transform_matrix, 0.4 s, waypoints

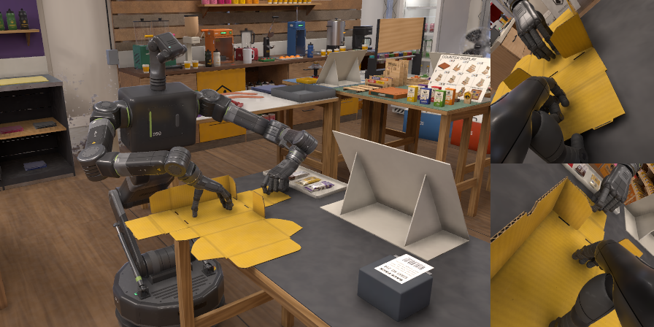R 571 -51 15, 2 3 -100, 1 100 3, 96, tips 15 -11 122, 21 104 125, 4 104 125, -13 105 122, -28 103 103. L 564 216 0, 1 -14 -99, -6 99 -14, 28, tips 16 -17 107, 16 -77 107, 6 -44 75, -10 -40 66, -22 -39 60. Base. Camera 1794 -678 643, -80 50 -32, 53 84 -2
right matrix: -1.000 0.008 0.019 0.571 0.009 1.000 0.028 -0.051 -0.019 0.028 -0.999 0.015; gripper: 0.096; thumb: 0.015 -0.011 0.122; index: 0.021 0.104 0.125; middle: 0.004 0.104 0.125; ring: -0.013 0.105 0.122; little: -0.028 0.103 0.103
left matrix: -0.998 -0.062 0.007 0.564 -0.062 0.989 -0.137 0.216 0.001 -0.137 -0.991 0.000; gripper: 0.028; thumb: 0.016 -0.017 0.107; index: 0.016 -0.077 0.107; middle: 0.006 -0.044 0.075; ring: -0.010 -0.040 0.066; little: -0.022 -0.039 0.060
base: 0.000 0.000 0.000

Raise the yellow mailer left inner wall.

right matrix: -1.000 0.002 0.000 0.569 0.002 1.000 0.001 -0.053 0.000 0.001 -1.000 -0.003; gripper: 0.086; thumb: 0.015 -0.006 0.123; index: 0.021 0.105 0.124; middle: 0.005 0.102 0.127
left matrix: -0.998 -0.056 0.017 0.565 -0.058 0.915 -0.399 0.210 0.007 -0.399 -0.917 0.012; gripper: 0.027; thumb: 0.016 -0.018 0.106; index: 0.016 -0.076 0.108; middle: 0.006 -0.044 0.074; ring: -0.010 -0.040 0.065; little: -0.021 -0.039 0.059
